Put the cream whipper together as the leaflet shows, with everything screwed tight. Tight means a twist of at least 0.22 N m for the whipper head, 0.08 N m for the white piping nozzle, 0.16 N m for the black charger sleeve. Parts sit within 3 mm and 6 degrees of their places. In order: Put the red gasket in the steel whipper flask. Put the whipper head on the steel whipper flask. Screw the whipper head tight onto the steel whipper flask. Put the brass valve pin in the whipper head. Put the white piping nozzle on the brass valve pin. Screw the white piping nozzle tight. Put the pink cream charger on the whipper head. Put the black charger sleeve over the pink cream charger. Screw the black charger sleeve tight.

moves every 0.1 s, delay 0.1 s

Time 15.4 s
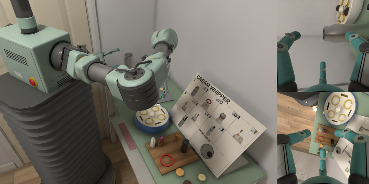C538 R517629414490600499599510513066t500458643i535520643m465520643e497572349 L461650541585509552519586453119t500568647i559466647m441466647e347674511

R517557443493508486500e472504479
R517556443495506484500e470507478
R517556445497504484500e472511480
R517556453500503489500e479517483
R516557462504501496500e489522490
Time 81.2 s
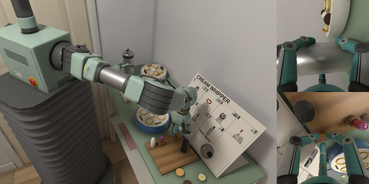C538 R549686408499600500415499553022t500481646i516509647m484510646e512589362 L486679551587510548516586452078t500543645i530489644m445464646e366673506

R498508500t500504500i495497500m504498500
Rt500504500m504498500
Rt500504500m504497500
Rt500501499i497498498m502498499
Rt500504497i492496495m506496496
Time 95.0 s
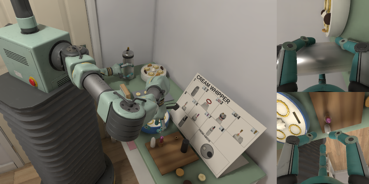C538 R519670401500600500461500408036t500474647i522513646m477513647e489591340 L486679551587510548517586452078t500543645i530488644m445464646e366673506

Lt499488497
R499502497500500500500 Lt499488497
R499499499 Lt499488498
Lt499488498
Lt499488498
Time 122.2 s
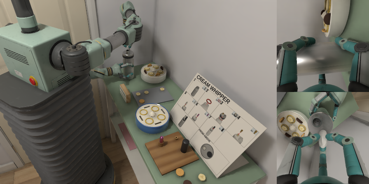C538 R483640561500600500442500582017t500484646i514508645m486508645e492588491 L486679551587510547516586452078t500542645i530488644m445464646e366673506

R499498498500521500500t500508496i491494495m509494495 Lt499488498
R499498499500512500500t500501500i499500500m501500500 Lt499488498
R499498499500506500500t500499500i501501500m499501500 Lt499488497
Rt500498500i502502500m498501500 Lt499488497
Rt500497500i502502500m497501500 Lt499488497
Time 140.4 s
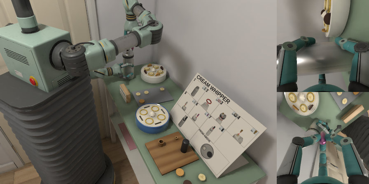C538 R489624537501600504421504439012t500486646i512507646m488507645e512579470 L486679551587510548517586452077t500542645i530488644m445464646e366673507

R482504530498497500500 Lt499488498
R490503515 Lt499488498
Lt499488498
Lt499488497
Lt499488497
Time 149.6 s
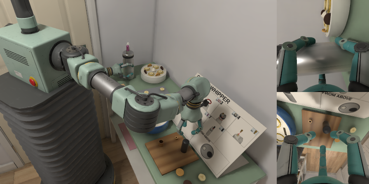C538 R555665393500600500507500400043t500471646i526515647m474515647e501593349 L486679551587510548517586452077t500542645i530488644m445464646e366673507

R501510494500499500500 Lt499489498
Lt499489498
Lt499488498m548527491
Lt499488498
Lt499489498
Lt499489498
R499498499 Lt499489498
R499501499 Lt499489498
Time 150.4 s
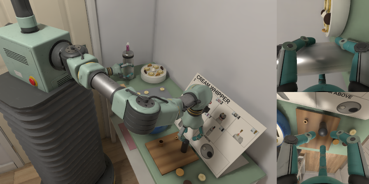C538 R556670391499600500509500400043t500471646i526515647m474515647e501595349 L486679551587510548517586452077t500542645i530488644m445464646e366673506

R499507499 Lt499489498
R499514500 Lt499489498
R499521501 Lt499489498
R499523500t500507500i493496500m507496500 Lt499489498
R498520500t500503500i497499499m502499499 Lt499489498
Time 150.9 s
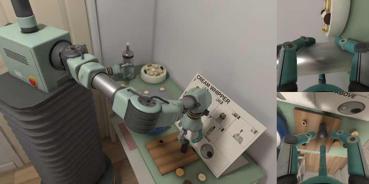C538 R556675391499600500509500400043t500471646i526515647m474515647e502595350 L486679551587510548517586452077t500542645i530488644m445464646e366673506

R498513499t500508497i489494496m511494496 Lt499489498
R498506499t500505500i495497500m504498500 Lt499489497
Rt500503501i498498501m502499501 Lt499489497
Rt500501500i498499500m502499500 Lt499489498
Rt500509495i487492492m514492492 Lt499489498
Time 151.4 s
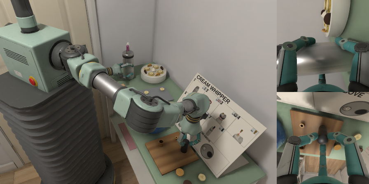C538 R556680391499600500509500400029t500478647i519511647m480512646e503596351 L486679551587510548517586452077t500542645i530488644m445464646e366673506

Rt500517491i478487486m523487486 Lt499489498
Rt500518490i477487485m523487485 Lt499489498
R498493500i478488487m522487487 Lt499489498
R498485501t500517492m521487487 Lt499489498
R496470506500498498500t500516492e497496496 Lt499489498
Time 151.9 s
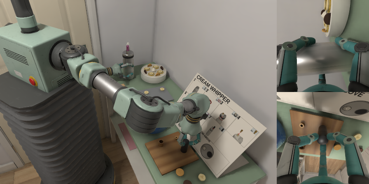C538 R556679391499600500509500400024t500479645i517510645m483511645e503596351 L486679551587510548517586452077t500542645i530488644m445464646e366673506

R493456511499496497500e493495493 Lt499489498
R488446520499495495500 Lt499489498
R485441528499494492500 Lt499489498m547528491
R481444535499493490500 Lt499489498
R479447540498492488500e504492503 Lt499488498
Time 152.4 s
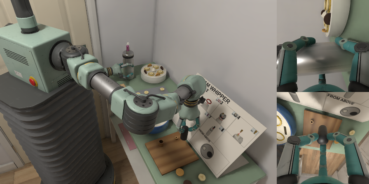C538 R553661398506600499515498401024t500479645i517510645m483511645e500593348 L486679551587510548517586452077t500542645i530488644m445464646e366673507

R476451545499491488500e509494508 Lt499488498
R475455548499490488500e514496512 Lt499488498
R473459551500490489500e520496518 Lt499489497
R473462552501489491500 Lt499489497
R472465554502489493500i478489487m520486487 Lt499489497
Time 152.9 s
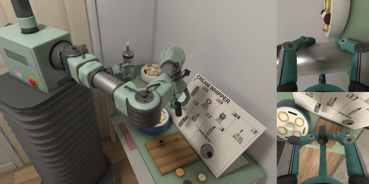C538 R544642417524597500527493404024t500479645i517510645m483511645e503590351 L486679551587510548517586452077t500542645i530488644m445464646e366673507

R472467555502488495500 Lt499489498
R471471556502488498500 Lt499489498
R471472557502488500500 Lt499489498
R471474558502488501500 Lt499488498
R471475559502488501500 Lt499488498
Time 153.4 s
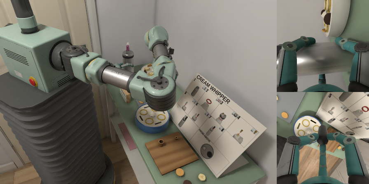C538 R533629441528596507543494410024t500479645i517510645m482510645e515588366 L486679551587510548517586452077t500542645i530488644m445464646e366673507

R471477559502487501500 Lt499489498
R471479559502487501500 Lt499489498
R470481560502487501500e520489562 Lt499489498
R470482560503487501500 Lt499489498
R470483560503487501500 Lt499489498
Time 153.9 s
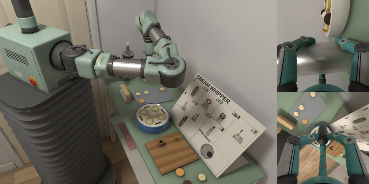C538 R521621466525596514559497419024t500479645i517510645m482510645e527586392 L486679551587510548517586452077t500542645i530488644m445464646e366673507

R470484560503487501500 Lt499489498
R469485561502488501500 Lt499489498m547527491
R469486561501488501500 Lt499489498
R469487562499488503500 Lt499489498
R470489562498488504500 Lt499489498
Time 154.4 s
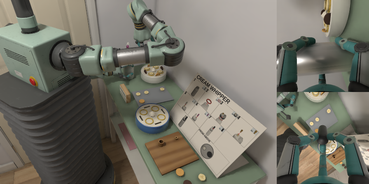C538 R509615492520596521572500431024t500479645i517510645m482510645e530580420 L486679551587510548517586452077t500542645i530488644m445464646e366673507

R470490562495489506500 Lt499489498
R470491562493489506500 Lt499489498
R470492563491490507500 Lt499489498
R470494563490491507500 Lt499489498
R469495563490491506500e462489570 Lt499489498
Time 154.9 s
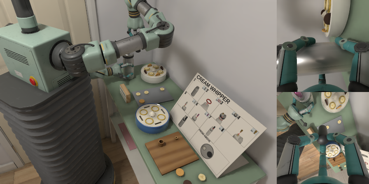C538 R497612519508599514582501443024t500479645i517510645m482510645e523575448 L486679551587510548517586452077t500542645i530488644m445464646e366673507

R469497562490492505500 Lt499489498
R470500560492493504500 Lt499489498
R473502555494494503500 Lt499489498
R478504543497495501500 Lt499489498
R485504530499497500500 Lt499489498
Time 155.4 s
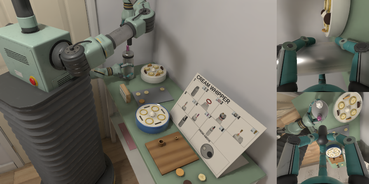C538 R485612544500600500588500452024t500479645i517510645m482510645e506570476 L486679551587510548517586452077t500542645i530488644m445464646e366673506

R491503515 Lt499489498
R496501506 Lt499489498
Lt499489498
Lt499489498
Lt499489497
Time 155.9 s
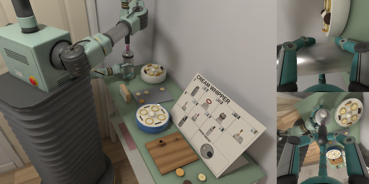C538 R482613550500600500589500454024t500479645i517510645m482510645e498569483 L486679551587510548517586452077t500542645i530488644m445464646e366673507

Lt499489497
R499501498 Lt499489498
R499506499499500500500 Lt499489498
R498513499 Lt499489498
R498521499 Lt499489498
R498525499 Lt499489498
R499523499 Lt499489498
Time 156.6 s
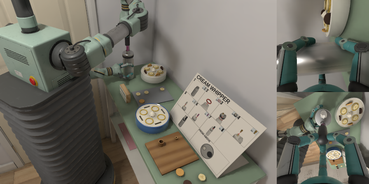C538 R482617550500600499589500454024t500479645i517510645m482510645e499572484 L486679551587510548517586452077t500542645i530488644m445464646e366673506

R499516499 Lt499489498
R499508499 Lt499489498
Lt499489498
Lt499489498
Lt499489498
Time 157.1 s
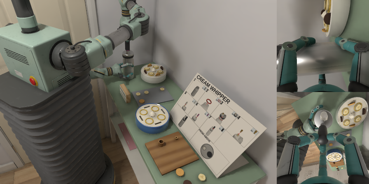C538 R482624550500600499589500454024t500479645i517510645m482510645e500576484 L486679551587510548517586452077t500542645i530488644m445464646e366673506

Lt499489498
R499499498500499500500i477489486m521486486 Lt499489498
R499500498500493500500 Lt499489498
R499503498500486500500e499505502 Lt499489498
R499504499500474500500 Lt499489498
R499504499500463500500 Lt499489498
R499502499500454500500 Lt499489498
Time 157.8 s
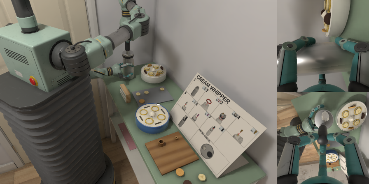C538 R482625550500600499594500467024t500479645i517510645m482510645e500577483 L486679551587510548517586452077t500542645i530488644m445464646e366673506

R498501499500451500500 Lt499489498
R499501499500452500500 Lt499489498
R499502499500456500500 Lt499489498
R499503499500464500500e499502500 Lt499489498
R499503498500474500500 Lt499489498
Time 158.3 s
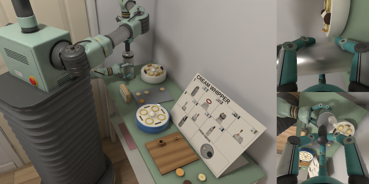C538 R482627550501600499595500532024t500479645i517510645m482510645e500574483 L486679551587510548517586452077t500542645i530488644m445464646e366673506

R498504498501485500500 Lt499489498
R498504498500493500500 Lt499489498
R498505499 Lt499489498
R499504499500499501500 Lt499489498
R499505499 Lt499489498
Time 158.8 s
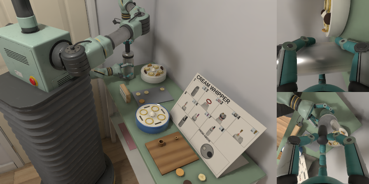C538 R482629550501600499584500554024t500479645i517510645m482510645e501576483 L486679551587510548517586452077t500542645i530488644m445464646e366673507

R499504499 Lt499489498
R499503498 Lt499489498
Lt499489498
Lt499489498
Lt499489498
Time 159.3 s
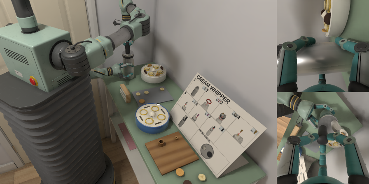C538 R482631550500600500584500554024t500479645i517510645m482510644e501577482 L486679551587510548517586452077t500542645i530488644m445464646e366673506

Lt499489498
Lt499489498
R499499499500504500500 Lt499489498
R499500499500516500500 Lt499489498
R499500499500530500500 Lt499489498
R499500499500546500500 Lt499489498
R499500499500558500500 Lt499489498
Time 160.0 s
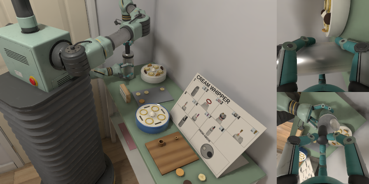C538 R482631550500600500593500536024t500479645i517510645m482510644e501578483 L486679551587510548517586452077t500542645i530488644m445464646e366673506

R499500499500564499500e498515504 Lt499489498
R498500499500567499500t500515493i478488486m522487486 Lt499489498
R498500499500567499500 Lt499489498
R498500499500567500500 Lt499488498
R498500499500567500500 Lt499488498
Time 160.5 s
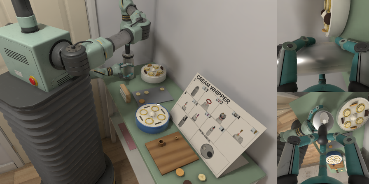C538 R482631550500600500585500447024t500479645i517510645m483510644e501582483 L486679551587510548517586452077t500542645i530488644m445464646e366673506

R498500499500567500500 Lt499489498
R498500499500567500500 Lt499489497
R499500499500567499500e497508503 Lt499489497
R499500499500567499500e497503504 Lt499489497
R499500500500567499500 Lt499489498
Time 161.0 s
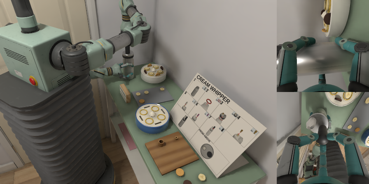C538 R482631550499600500505500400024t500479645i517510645m483510644e501586484 L486679551587510548517586452077t500542645i530488644m445464646e366673506

R499500500500567500500e498502501 Lt499489498
R499500500500567500500e498502501 Lt499489498
R499500499500567500500e499500500 Lt499489498
R499500500500567499500 Lt499489498
R499500500500567499500i477490486m520486487e498501501 Lt499489498
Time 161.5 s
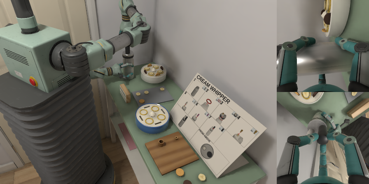C538 R482631550499600500420500439024t500479645i517509645m483511644e501587484 L486679551587510548517586452077t500542645i530488644m445464646e366673507

R499500500500567500500 Lt499489498
R499500499500567500500e499500500 Lt499489498
R499500499500567500500e499499500 Lt499489498
R499500499500566500500 Lt499489498
R499500499500565500500e498500502 Lt499489498
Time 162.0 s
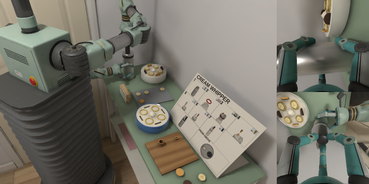C538 R482631550500600500405500531024t500479645i517510645m483510644e501587484 L486679551587510548517586452077t500542645i530488644m445464646e366673507

R500500499500559500500 Lt499489498
R500500499500550500500e498497503 Lt499489498
R499500499500537500500 Lt499489498
R499499499500525500500t500510496i484493492m514490492 Lt499489498
R499500499500515500500t500502499i496498498m504498498 Lt499488498
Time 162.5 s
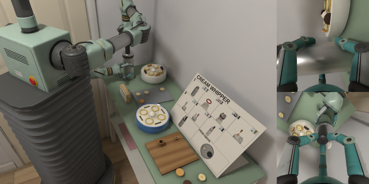C538 R482631550500600500451500587024t500479645i517510644m483510644e501586484 L486679551587510548517586452077t500542645i530488644m445464646e366673507

R499500499500508500500t500499500i501501500m499501500 Lt499488498
R499500499500504500500t500498500i502501500m498501500 Lt499489498
Lt499489497
R499499499 Lt499489497
Lt499489497
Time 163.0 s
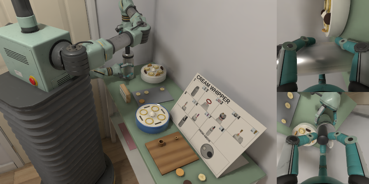C538 R482631550500600500461500592030t500476645i520511645m480512645e501587484 L486679551587510548517586452077t500542645i530488644m445464646e366673506

Ri499500500 Lt499489498
Lt499489498
R499498499500490500500 Lt499489498
R499498499500478500500 Lt499489498
R499497499500461500500 Lt499489498
R499498499500447500500 Lt499489498
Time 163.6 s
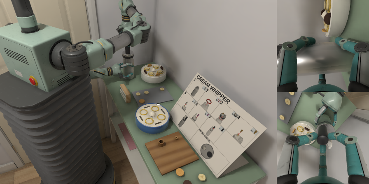C538 R482631550500600500448500585030t500476645i519512645m480511645e501586484 L486679551587510548517586452077t500542645i530488644m445464646e366673506

R499498498500438500500 Lt499489498
R500499498500435500500 Lt499489498
R500498499501434500500 Lt499489498
R499499499501433500500 Lt499489498
R499498499500433500500t500501500i499499499 Lt499489498
